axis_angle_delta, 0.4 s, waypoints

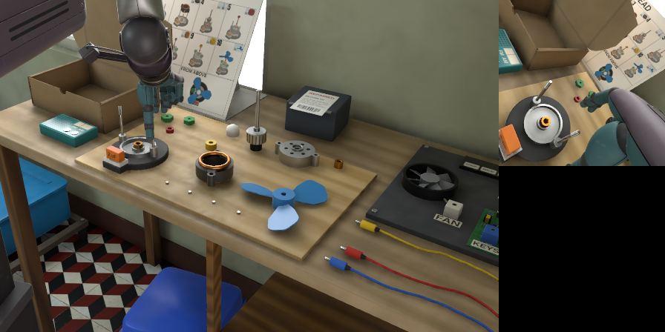R 460 -47 102, 4 2 -100, 98 18 4, 96, tips 15 -9 124, 23 102 125, 6 103 125, -10 40 66, -21 39 59. Base. Camera -455 -411 583, 84 16 -51, 20 -98 3

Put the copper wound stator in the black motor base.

position: -1.6 -7.4 -0.2; rotation: -0.01 0.03 -1.00 31.0; thumb: 0.0 0.0 0.0; index: 0.0 0.0 0.0; middle: 0.0 0.0 0.0; ring: 0.0 0.0 0.0; little: 0.0 0.0 0.0
base: 0.0 0.0 0.0
